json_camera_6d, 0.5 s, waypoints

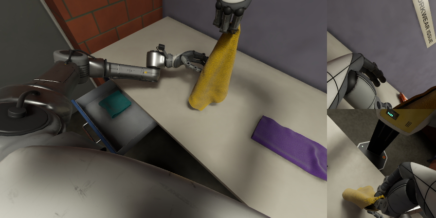R 185 -225 365, 26 12 96, -49 87 2, 0, tips 18 45 133, 24 61 136, 7 56 134, -11 53 131. L 179 -193 611, 72 59 -37, -69 62 -38, 43, tips 14 -21 134, 25 -81 135, 7 -81 135, -12 -81 131. Base. Head 22 58. Camera 1430, 0 -53 -85
{"right": {"position": [0.185, -0.225, 0.365], "rotation": [0.830, 0.480, -0.283, -0.494, 0.869, 0.024], "gripper": 0.000, "thumb": [0.018, 0.045, 0.133], "index": [0.024, 0.061, 0.136], "middle": [0.007, 0.056, 0.134], "ring": [-0.011, 0.053, 0.131]}, "left": {"position": [0.179, -0.193, 0.611], "rotation": [-0.005, -0.525, -0.851, -0.691, 0.617, -0.377], "gripper": 0.043, "thumb": [0.014, -0.021, 0.134], "index": [0.025, -0.081, 0.135], "middle": [0.007, -0.081, 0.135], "ring": [-0.012, -0.081, 0.131]}, "base": [0.000, 0.000, 0.000], "head": [0.384, 1.011]}

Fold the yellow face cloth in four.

{"right": {"position": [0.184, -0.225, 0.365], "rotation": [0.831, 0.480, -0.283, -0.494, 0.869, 0.024], "gripper": 0.000, "thumb": [0.019, 0.062, 0.126], "index": [0.023, 0.048, 0.131], "middle": [0.006, 0.052, 0.132], "ring": [-0.011, 0.053, 0.131]}, "left": {"position": [0.182, -0.183, 0.604], "rotation": [-0.005, -0.527, -0.850, -0.689, 0.618, -0.379], "gripper": 0.044, "thumb": [0.014, -0.021, 0.134], "index": [0.025, -0.081, 0.135], "middle": [0.007, -0.081, 0.135], "ring": [-0.012, -0.081, 0.131]}, "base": [0.000, 0.000, 0.000], "head": [0.383, 1.011]}
